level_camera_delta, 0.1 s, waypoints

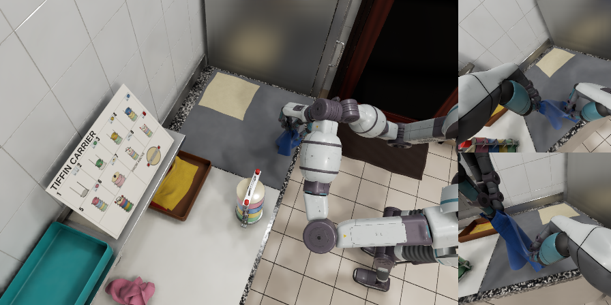R 311 1405 926, -51 72 -48, -70 -2 72, 0, tips 21 51 154, 33 63 155, 6 64 155. L 258 1266 887, -5 100 1, 81 5 -59, 0, tips 21 -48 153, 31 -64 155, 6 -62 155. Base. Camera 1519, 0 86 51, 100 0 0

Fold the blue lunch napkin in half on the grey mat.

R494505486492505503500t504526489i496481491m501493496 L497498498500499500500t503475490i498518492m501508496 B500500500
